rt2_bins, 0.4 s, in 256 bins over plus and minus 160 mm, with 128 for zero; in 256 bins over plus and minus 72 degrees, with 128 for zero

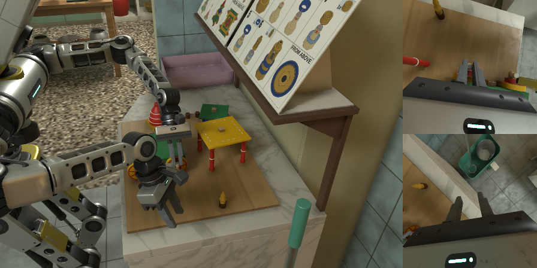R 486 -363 146, 31 -14 -94, -42 -91 0, 36. L 505 -89 88, 6 -57 -82, -99 -10 -1, 12. Base. Camera 490 -916 775, 9 81 -58, 99 -12 -1

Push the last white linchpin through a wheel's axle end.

0 128 128 128 128 128 128 172 128 128 121 128 128 128 255 128 128 128
